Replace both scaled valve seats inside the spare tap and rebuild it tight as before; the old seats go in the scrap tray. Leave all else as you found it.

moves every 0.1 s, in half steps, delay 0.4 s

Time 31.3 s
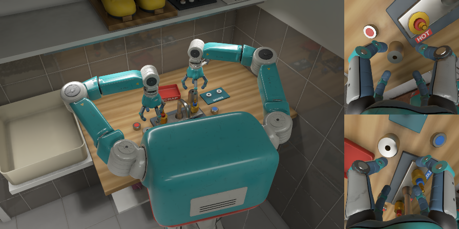C544 R528723523500600500476500403068t500460623i541500623m500541623r460500623e598669501 L483723482500600500592500539067t500540623i541500623m500460623r460500623e415676457

R501490460500570500500 L515494517501526498500
R501492476500542500500 L507494508500512500500
R500496490
hold
hold
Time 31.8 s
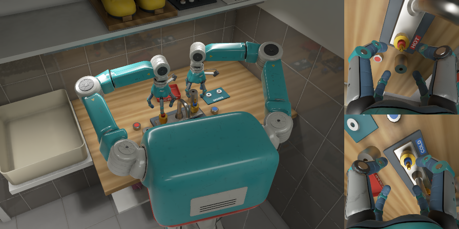C544 R528720511500600500418500443068t500460623i541500623m500541623r460500623e600662499 L491720490500600500600500501067t500540623i541500623m500460623r460500623e424677463

R500514497t500504500i496500500m500496500r504500500 L501516498t500496500i496500500m500504500r504500500
R501534498t500505500i495500500m500495500r505500500 L501534498i495500500m500505500r505500500
R500552500t500505500i495500500m500495500r505500500 L500550497t500495500i495500500m500505500r505500500
R500558500t500505500i495500500m500495500r505500500 L501558498t500496500i495500500m500505500r505500500
R500558497t500506500i495500500m500495500r505500500 L501560498t500496500i495500500m500505500r505500500
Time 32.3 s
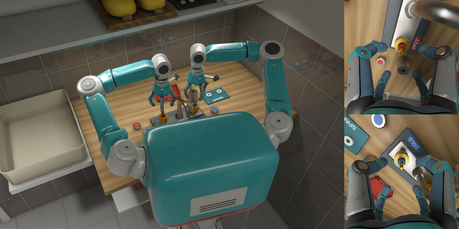C544 R528721509500600500411500453067t500460623i540500623m500540623r460500623e600662499 L491721491500600500600500498065t500539623i540500623m500460623r460500623e424677464

R501552498t500506500i494500500m500495500r505500500 L501554498t500496500i495500500m500505500r505500500
R501542498t500506500i494500500m500495500r505500500 L500542497t500496500i495500500m500505500r505500500
R501530498t500506500i494500500m500495500r505500500 L500528497t500496500i495500500m500505500r505500500
R500514497t500506500i494500500m500495500r505500500 L501512498t500496500i495500500m500505500r505500500
Rt500506500i494500500m500494500r505500500 L501502498t500496500i495500500m500505500r505500500
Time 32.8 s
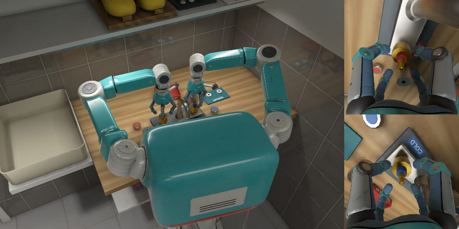C544 R528735509500600499412500453052t500469623i533500623m500533623r467500623e600670502 L492735491500600500600500498052t500533623i533500623m500467623r467500623e423686464

Rt500500499i494500500m500494500r505500500 Lt500496500i495500500m500505500r505500500
Rt500503499i498500499m500499499r501500500 Lt500496500i495500500m500500499r501500500
Rt500509497i490500496m500491497r509500497 Lt500499500i499500499m500502499
Rt500515494i482500492m500483493r517500493 Lt500495498i490500496m500511496r510500496
R500496497500492500500t500516494i480500491m500481492r519500492 L500498497500492500500t500490496i484500493m500518493r518500493
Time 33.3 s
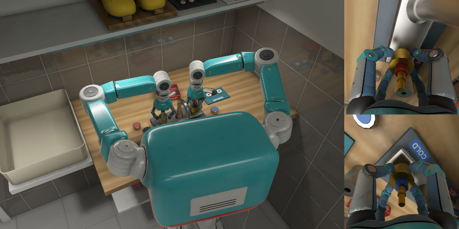C544 R528741509500600499412500453039t500475624i526500624m500527624r473500623e599672502 L492741491500600500600500498040t500527623i527500623m500473623r473500623e423688464

R500496497500450500500t500517493i478500490m500479491r520500491 L500498497500452500500t500489496i483500493m500518493r518500493
R498496499500406500500t500518492i477500489m500478490r522500490 L500496497500410500500t500490496
R498496499500386500500 L501496498500390500500
R500494497500382500500m500478489e502506501 L501496498500386500500e500490500
R500496497500380500500 L500496497501386498500
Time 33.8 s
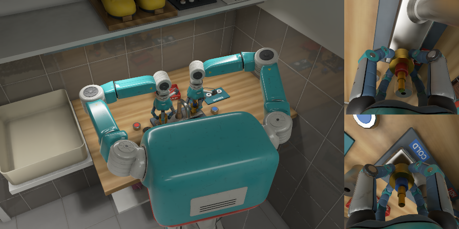C544 R528741509500600499415500447036t500476623i525500623m500525623r475500623e599673502 L492741491500600500600500505037t500525623i525500623m500475623r475500623e423688464

R500496497500380500500 L500496497501386498500
R500494497500380500500 L501496498500384500500
R500494497500380500500 L501496498499384502500
R501494498498380499500 L501496498500384500500
R501494498498380499500 L501496498500386500500t500488495i481500492m500519492r518500492
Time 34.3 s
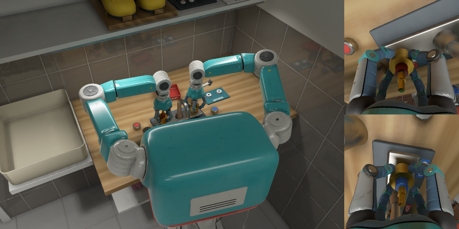C544 R528741509500600500505500400036t500476623i525500623m500525623r475500623e600676503 L491741491500600500548500588036t500525623i525500623m500475623r475500623e423687464

R501494498500380500500e500502500 L501496498500386500500m500520492r519500492
R501494498500380500500 L501494498500384500500t500487494i479500491m500521491r521500491
R501494498500380500500 L501494498500384500500t500486494i478500490m500522490r521500490
R501494498500388500500 L501496498500392500500t500485493i477500489r523500489
R501494498500422500500 L501494498500426500500
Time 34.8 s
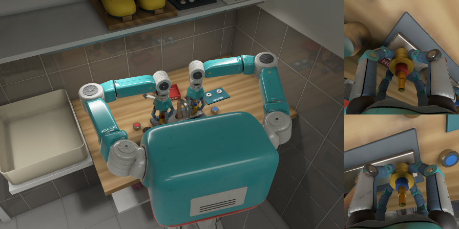C544 R528741509500600500592500461036t500476623i525500623m500525623r475500623e600678503 L491741491500600500446500584036t500524623i525500623m500475623r475500623e423686464

R501494498501460498500 L501494498501462498500m500523490
R501494498501480498500 L501496498500478500500
R501494498500484500500 L501494498500482500500
R500494500500482500500 L501494498500484500500
R500494500500482500500 L501496498502484501500
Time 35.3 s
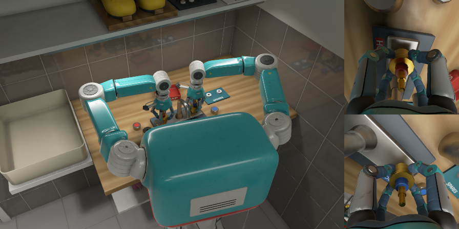C544 R528741509500600500586500551036t500476623i524500623m500525623r475500623e601680504 L491741491500600500401500510036t500524622i524500623m500475623r475500623e423685464

R501494498500482500500i477499489r522499490 L501496498502484501500
R501494498500484500500i477499489r522499490 L502496497500484500500e501478498
R500494500501484498500i477499489r522499490e499496502 L504496498500484500500e508436496
R501494498501482498500i477499489r522499489 L509498495498488499500e528394494
R501494498500482500500i477499489r522499489 L512498491498488499500e552358485
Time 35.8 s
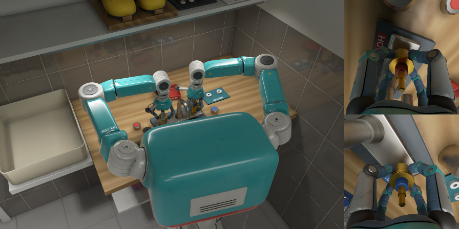C544 R528741509500600500578500563036t500476623i524500623m500525623r475500623e601681504 L491741490500600500400500496036t500524622i524500623m500475623r475500623e423685464

R501494498500482500500i477499489r522499489 L506496495498482499500e561364476
R501494498502482501500i477499489r522499489 L504494495500480500500i479500490m500521490e550410481
R501494498502486501500i477498489r522499489 L504494495501486498500e530458490
Ri477498489r522498489
Ri477498489r522498489
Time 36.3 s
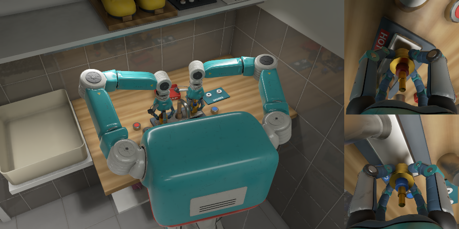C544 R528741509500600499567500575036t500476623i524500623m500525623r475500623e601681504 L491741491499600500402499481035t500525623i524500622m500476623r475500623e432657461

Ri477498489r522498489 L505496496
Ri477498489r522498489
Ri477498489r522498489 L501496498500500500500
Ri477498489r522498489
Ri477498489m500478490r522498489
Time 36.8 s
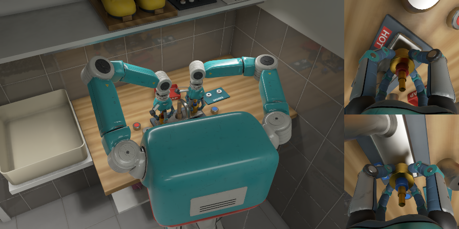C544 R528741509499600500560500580036t500476623i524500623m500525623r475500623e601681504 L491741491500600500404500473035t500525622i524500623m500476623r475500623e435652459

Ri477498489r522498489
Ri477498489r522498489
Ri477498489r522498489
Ri477498489r522498489
Ri477498489r522498489
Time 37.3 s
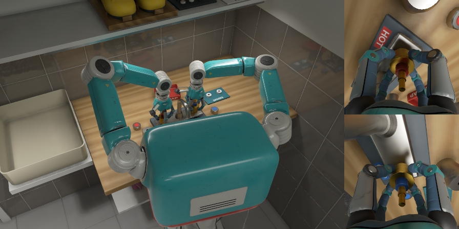C544 R528741509499600500561500580036t500476623i524500623m500525623r475500623e601681504 L491741491500600500404500473035t500525622i524500623m500476623r475500623e435652459

Rt500512495i484498493m500484493r516498493 Lt500489496i485501494m499515494r517501494
R500494500501504498500t500504499i495500499m500495499r505500499 L502496497500504500500t500497499i495500499m500505499r505500499
R500494500501506498500t500499500i501500500m500501500r499500500 L505496496500506500500t500501500i501500500m500499500r499500500
R501494498500508500500t500498500i502500500m500502500r498500500 L505496496500508500500t500502500i502500500m500498500r498500500
R501496498500520500500t500497499i503500499m500503499r498500499 L502496497500518500500t500503499i503500499m500497499r497500499
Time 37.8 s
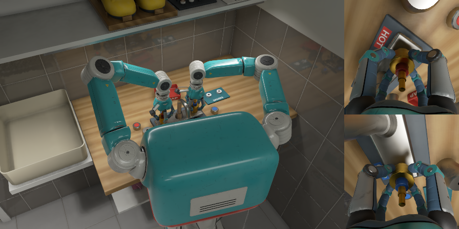C544 R528741509499600500561500580036t500476623i524500623m500525623r475500623e601681504 L491741491500600500404500473036t500525622i524500623m500476623r475500623e435652459

R501498498500558500500t500497499i504500499m500504499r497500499 L501498496500556500500m500497500
R500498497500596500500i503500500m500503500 L500498497500594500500i502500500m500498500
R500498497502614501500t500498500m500501500r499500500 L498498499500610500500
R501498498502616501500 L500498500500612500500
R501498498500618500500 L501498498502612501500
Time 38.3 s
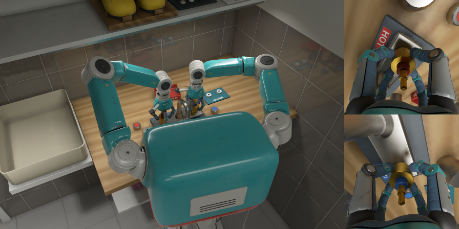C544 R528740509500600500577500564044t500472623i528500623m500529623r472500623e601681504 L491740490500600500400500495044t500530622i527500622m500473623r471500623e434653460

R501498498500618500500 L500498500502612501500t500499501i501500500m500498500
R500498497500616500500e497484498 L498498499500612500500
R500498497500618500500r499500500 L498498499500612500500i501500500e490516503
R501496498502618501500 L500498497501612498500t500501500
R501496498502618501500 L501496498501614498500i501500500
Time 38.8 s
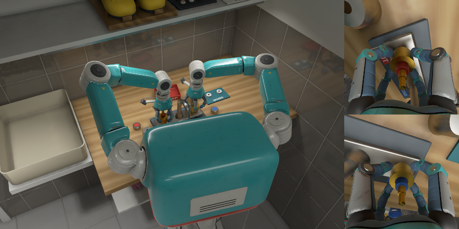C544 R528740509500600500596500472047t500470623i530500623m500530623r470500623e600679504 L491741491500600500437500577044t500530622i528500623m500472623r471500623e430660461

R500500497500616500500 L500498497502612501500t500501500
R498498499500616500500 L498498499502612501500
R501496498500618500500 L501498498500612500500
R501496498500618500500 L500498500500612500500e496512502
R501498498500618500500 L501498498500614500500
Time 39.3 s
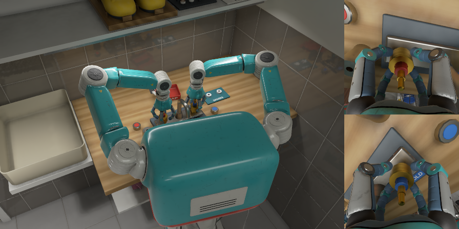C544 R528740509500600500519500402047t500470623i530500623m500530623r470500623e600676503 L491741491500600500536500593046t500530623i530500623m500470623r471500623e427665462

R500498497500606500500 L500498497500604500500
R500498497500564500500 L500498497500560500500
L498496499501520498500
hold
hold
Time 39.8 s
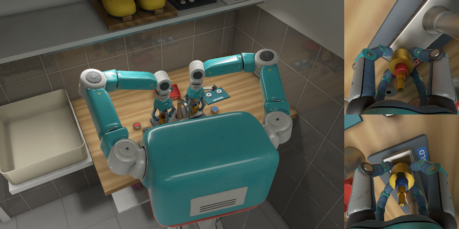C544 R528741509500600499421499438047t500470623i530500623m500530623r470500623e600673503 L491741491500600500599500515046t500530623i530500623m500470623r471500623e426670463

R500496500501496498500t500505500i495500500m500496500r504500500 L501498498500496500500t500496500i496500500m500505500r504500500
R500496500501494498500 L501498498502492501500
R501498498500492500500t500505500i495500500m500496500r504500500 L501498498502492501500t500496500i496500500m500505500
R501498498500484500500i499500500m500496500r504500500 L501496498500486500500t500496500i496500500m500505500r504500500
R501496498500446500500t500499500m500496501r504500501 L501496498498448499500t500500501i495500500m500500499
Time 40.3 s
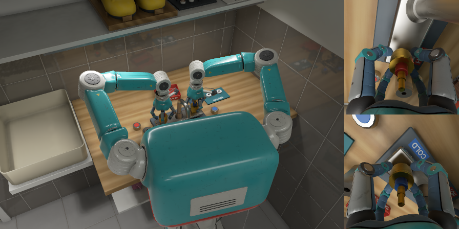C544 R528741509500600499412500453046t500470623i530500623m500530623r470500623e599673502 L491741491500600500600500498046t500530623i530500623m500470623r471500623e425670463

R500496497500406500500m500501500r504500500 L500498497500408500500t500495499i492500498m500509497r507500498
R501496498500388500500t500504499i495500499m500496499r503500499 L501498498500392500500t500489495i484500493m500518492r515500493e507482498
R501498498500382500500t500511497i486500495m500487495r511500495 L501496498500388500500t500484492i478500489m500524489r522500489
R501498498500382500500t500514495i481500492m500482492r516500492 L500496497498386499500r521500490
R501496498500382500500t500512495r516500493 L500496497500386500500e508478496
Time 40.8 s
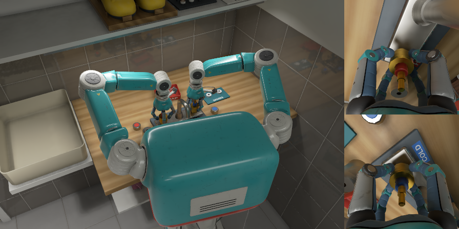C544 R528741509500600500430500429039t500473624i527500624m500526624r474500624e599674503 L491741491500600500596500528039t500526624i526500624m500474623r474500623e426669462

R501496498500382500500i483500493 L501494498500388500500
R501496498500382500500m500483493 L501494498500388500500
R501496498498382499500t500512495i482500492m500482492r517500493e500500500 L501494498498388499500
R501496498498384499500i481500492m500481492 L501494498498388499500
R501496498500384500500t500513494i480500491m500480491r519500492 L501494498500386500500
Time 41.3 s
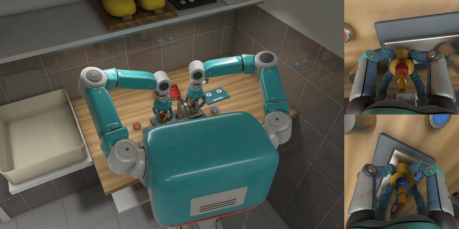C544 R528741509500600500541500409036t500476623i525500623m500525623r476500623e600678503 L491741491500600500514500599035t500524622i524500622m500476623r476500622e428663462

R501494498500382500500t500514494i479500491m500479491r520500491 L501494498500386500500e515472494
R501494498500382500500 L501494498500388500500
R501494498500382500500t500516493i477500489m500477489r522500490 L501494498500388500500
R501494498500382500500 L501494498498388499500
R501494498500390500500 L501494498498394499500
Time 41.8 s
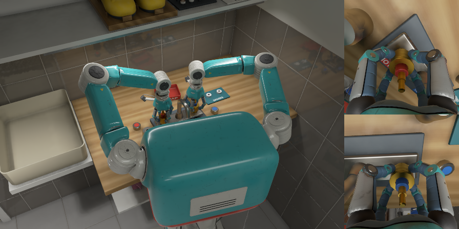C544 R528741509500600500600500495036t500476623i525500623m500525623r476500623e600679504 L491741491500600500420500560035t500524622i524500622m500476623r476500622e431658461

R501494498500432500500i477501489r522501490 L501494498499434502500
R501494498500474500500 L501494498500476500500
L501494498500496500500
hold
Rt500512495i482501493m499482493r517501493 Lt500489496i484500493m500517493r516500494
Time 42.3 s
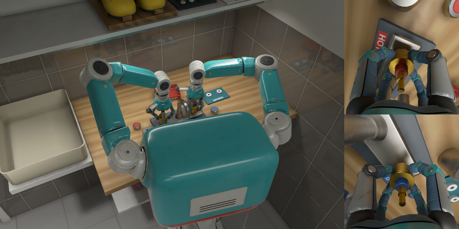C544 R528741509500600500564500577035t500476623i525500623m500525623r476500623e601682504 L491741491500600500403500477035t500524622i524500622m500476623r475500622e434653459

R500494500501504498500t500504498i494500498m500494498r506500498 L501494498500504500500t500496498i494500498m500506498r506500498
R500496500501508498500t500499500i501500500m500501500r499500500 L501494498500506500500t500501500i501500500m500499500r499500500
R501496498500508500500t500498500i502500500m500502500r498500500 L500496497500508500500t500502500i502500500m500498500r498500500
R501496498500516500500t500497500i503500500m500503500r497500500 L500496497500516500500t500503500i503500500m500497500r497500500
R501498498500554500500t500497500i503500500m500503500r497500500 L500496497500552500500
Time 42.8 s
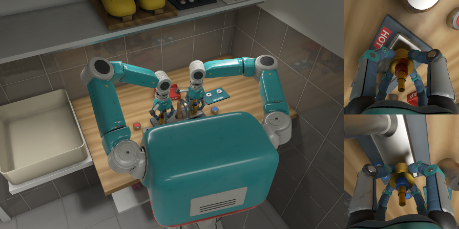C544 R528740509500600500561500579036t500475623i525500623m500525623r476500623e601682504 L491741491500600500404500474036t500525623i525500623m500475623r475500622e435653459

R500498497502594501500 L500498497501590498500t500501500
R500498497502614501500m500502500e498488499 L500498497501608498500t500501500i502500500m500498500e488516503
R501498498500616500500t500499500i501500500r499500500 L501498498502612501500t500501500r499500500
R501496498500618500500 L501498498502614501500
R501498498500618500500r499500500 L500500500502612501500t500501500i501500500m500499500
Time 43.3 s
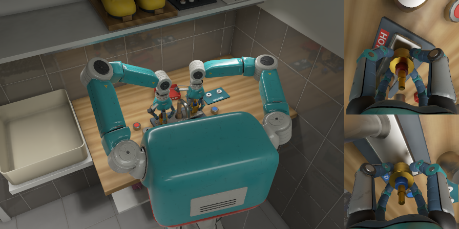C544 R528740509500600500588500548044t500471623i529500623m500529623r471500623e601681504 L491740491500600500401500513043t500528623i528500623m500472623r472500623e432655460

R498498499502618501500 L498498499500612500500r499500500
R500498497502618501500 L501496498500612500500
R500496497500616500500e497484498 L501496498501612498500
R500496500500616500500 L500498497503612500500
R500496500500618500500 L500498497502614501500
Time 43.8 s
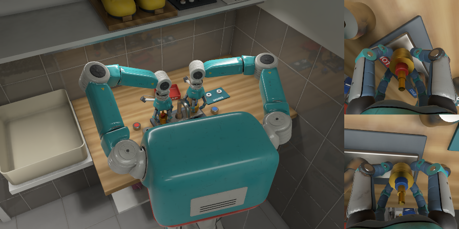C544 R528740509500600500589500454046t500470623i530500623m500530623r470500623e600679503 L491741491500600500452500588046t500530623i530500623m500470623r471500623e429661461

R501498498502618501500 L501496498500614500500
R501498498502618501500 L501498498500612500500e498512503
R500498497500618500500 L500498497502612501500
R500498497500618500500 L502498497502614501500
R500498497500608500500 L501498498500604500500
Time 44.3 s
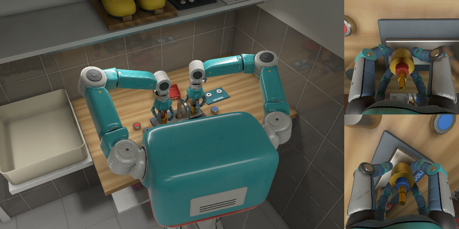C544 R528740509500600499499499400046t500470623i530500623m500530623r470500623e600675503 L491741491500600500553500585046t500530623i530500623m500470623r470500623e427667462

R500496497500568500500 L500498500500566500500
R501496498500526500500 L498496499500524500500
hold
hold
R498498499500494500500t500504500i495500500m500495500r505500500 L501498498500496500500t500497500i496500500m500504500r503500500
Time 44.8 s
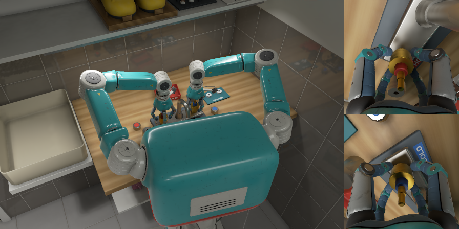C544 R528741509500600500414500449046t500470623i530500623m500530623r470500623e599673502 L491741491500600500600500503046t500530623i530500623m500470623r470500623e426670463

R498498499500492500500t500505500 L501498498500492500500t500496500i495500500m500505500r504500500
R501496498500492500500t500505500i494500500m500494500r506500500 L501498498500492500500t500496500m500505500
R501496498500484500500t500500499i499500500m500494500r506500500 L501496498500486500500t500496500i495500500m500505500r504500500
R501498498500446500500t500503499i495500498m500495498r505500498 L501496498500448500500t500496500i499500500m500500499r504500500
R501498498500406500500t500510496i486500494m500487494r513500494 L500496497500408500500t500501500m500501499r499500500
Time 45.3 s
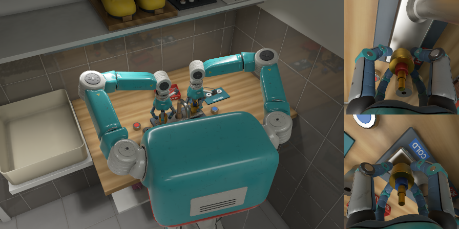C544 R528741509500600499413500451041t500473623i527500624m500527623r473500623e599673503 L491741491500600500600500501041t500527623i527500623m500473623r472500623e426670463

R501496498500388500500t500513495i481500492m500483492r517500492 L500496497500392500500t500495498i490500496m500511496r508500497e505480496
R501496498500384500500t500514495i479500491m500480491r518500492 L500496500500388500500t500488495i481500492m500519493r516500493
R501494498500382500500t500511496i482500493m500483493r516500494 L501496498500388500500t500483493i476500489m500524490r522500490
R501494498501382498500 L501496498500388500500m500522490
R501494498500382500500r516500493 L501496498500386500500e508478496
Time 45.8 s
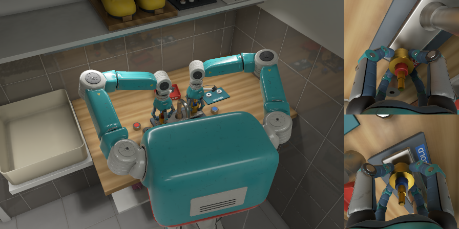C544 R528741509500600499447499415037t500475623i526500623m500525623r475500623e600675503 L491741491500600500588500547039t500526623i526500624m500474623r474500623e426668462

R501494498500382500500 L501496498500386500500
R500494500500382500500e500500500 L501496498500388500500
R500494500500382500500t500512495i482500492m500482492r517500492 L501496498500386500500
R500494500500382500500t500513495i480500491m500479491r519500491 L501496498500386500500
R500494500500382500500t500515494i477500490m500477489r521500490 L501496498500388500500e512476494
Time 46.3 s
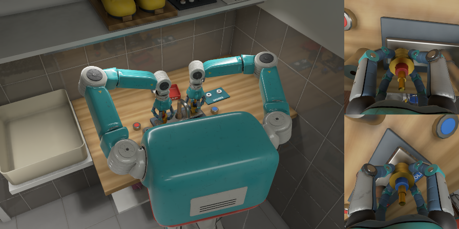C544 R528740509500600500551499414037t500475623i525500623m500525623r476500623e600678503 L491741491500600500503500600035t500524623i524500623m500476623r476500622e428663461

R500494500500382500500i476500489r523500489 L500496497498388499500
R500494500500382500500i477500489m500476488 L500496497498388499500
R500494500500382500500t500515493 L501496498500388500500
R500494500500390500500 L501496498499394502500t500487494i481500491m500519492r517500492
R500494500500432500500 L500496497500434500500t500489495i484500493m500515494r514500494
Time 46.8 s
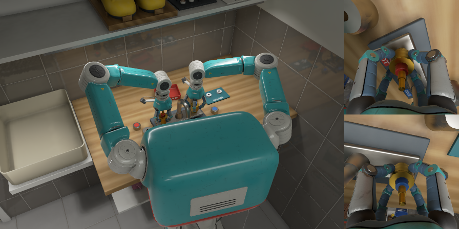C544 R528740509500600500600500507036t500475623i525500623m500525623r476500623e601680504 L491741491500600500415500552035t500524623i524500623m500476623r476500622e431657460

R500494500500476500500 L500496497500476500500
hold
hold
R500494500500504500500t500512495i482500492m500482492r517500492 L501496498500504500500t500492497i488500496m500512496r511500496
R500494500500508500500t500504499i494500498m500494498r506500498 L501496498500506500500t500497499i496500499m500504499r504500499
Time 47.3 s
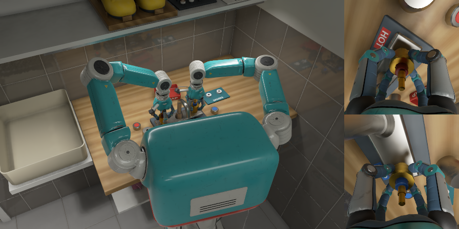C544 R528740509500600500560500580036t500475623i525500623m500524623r476500623e601682504 L491740491500600500404500473036t500525623i524500623m500476623r475500622e434653459

R498494499501510498500t500499500i501500500m500501500r499500500 L500496497500508500500t500501500i501500500m500499500r499500500
R498494499503516500500t500498500i502500500m500502500r498500500 L500496497500516500500t500502500i502500500m500498500r498500500
R498496499502554501500t500497500i503500500m500503500r497500500 L500496497500552500500t500503500i503500500m500497500r497500500
R501496498500596500500e498488499 L501496498500590500500e489516504
R501498498500614500500 L500498500500608500500
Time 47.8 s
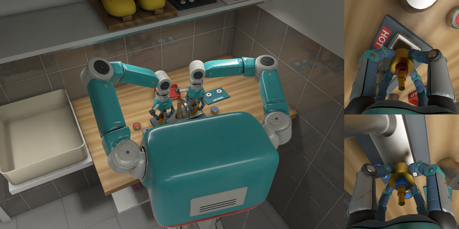C544 R528740509500600500563500578039t500474623i526500623m500526623r474500623e601682504 L491740491500600500403500476038t500526623i526500623m500475623r474500623e434653459

R501498498502616501500i502500500m500502500r498500500 L500498500501612498500i502500500m500498500
R500498497502618501500i501500500 L501498498501614498500t500501500
R500498497500618500500t500499500 L500498497502614501500r499500500
R500498497500618500500 L498498499502612501500m500499500
R501498498502618501500e498486499 L500496500501612498500e493514502
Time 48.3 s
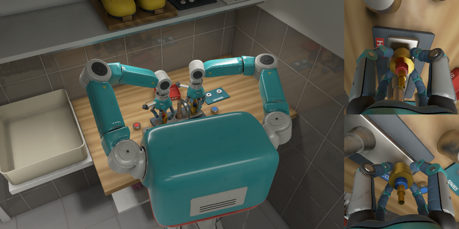C544 R528740509500600500598500518044t500471623i529500623m500528623r471500623e601680504 L491740491500600499409500542044t500529623i528500623m500472623r471500623e431658461

R501496498502616501500 L501496498501612498500
R501496498500616500500 L502498497502612501500
R500498497500618500500 L500498497502612501500
R500498497502618501500 L498498499500614500500
R500498497502618501500 L500498497500614500500
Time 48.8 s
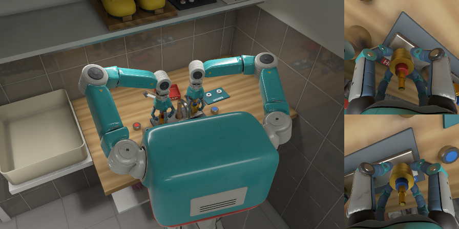C544 R528740509500600500561500420046t500470623i530500623m500530623r470500623e600677503 L491740491500600500492500600046t500530623i530500623m500470623r471500623e428663461

R501496498500618500500 L501498498500612500500
R500496500500618500500e497484498 L501496498500612500500e494512501
R500498500502610501500 L501498498501604498500
R500498497500568500500 L501498498503566500500
R500496497500524500500 L500498497502524501500
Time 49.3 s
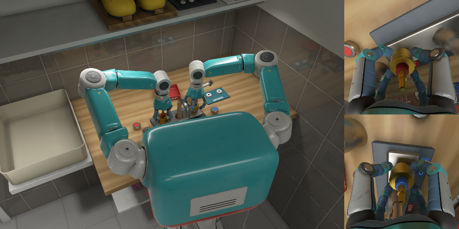C544 R528740509500600500447500415046t500470623i530500623m500530623r470500623e600675503 L491740491500600500588500547046t500530623i530500623m500470623r470500623e426669462

R501498498
R501498498
Rt500504500i496500500m500495500r505500500 L501496498t500496500i495500500m500504500r503500500
R500496497500496500500t500505500i495500500 L501496498500496500500t500495500m500505500r504500500
R501496498500492500500t500505500i495500500m500495500r505500500 L501498498500494500500t500495500i494500500m500505500r504500500
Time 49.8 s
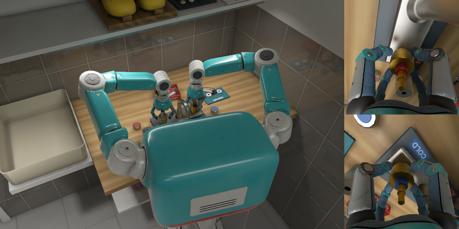C544 R528740509500600500411500453046t500470623i530500623m500530623r470500623e599673502 L491741491500600500600500498046t500530623i530500623m500470623r470500623e425670463

R501498498500492500500t500505500i495500500m500494500r506500500 L501498498500492500500t500499500i494500500m500505500r504500500
R501498498500484500500t500501500i499500500m500498500r501500500 L498498499500484500500t500501500i499500500m500501500r504500501
R501498498500446500500t500506497i490500496m500490496r510500496 L498498499500448500500t500495498i493500497m500506497r505500498
R501498498500406500500t500513494i481500491m500481491r518500491 L501498498500410500500t500488496i484500493m500515494r513500494e504486498
R501496498500388500500t500517492i476500488m500476487r524500488 L501496498500392500500t500487495i482500492m500516493r516500493
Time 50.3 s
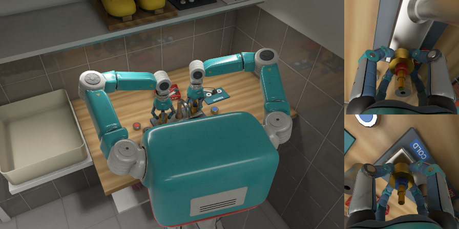C544 R528740509500600500414500450038t500474624i526500624m500526624r474500624e600673502 L491740491500600500600500502039t500526623i526500624m500474624r474500623e426670463

R501496498500384500500i477500489m500476488r523500489 L501494498500388500500m500515494
R501496498501382498500t500515493 L501494498500386500500e505480496
R501494498501382498500 L501494498500386500500
R501494498498382499500 L501494498500388500500
R500496500498382499500 L501494498500388500500e508478496
